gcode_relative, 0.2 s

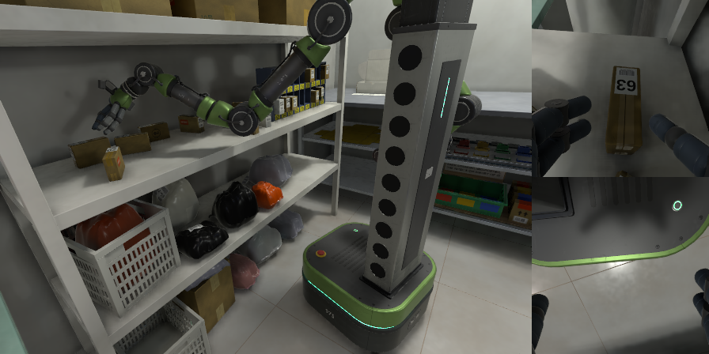R 32 -218 446, 0 0 -100, 100 0 0, 126, tips 0 -75 146, 12 74 147, -12 74 147. L 519 811 932, -15 75 -65, 98 20 0, 51, tips 0 35 145, 12 -34 147, -12 -34 147. Base. Camera -499 903 1114, 73 -54 -41, -61 -79 -6

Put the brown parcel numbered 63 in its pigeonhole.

T2 G91 G1 X0.1 Y9.6 Z-4.3 A-0.4 B0.0 C0.2 S51.5
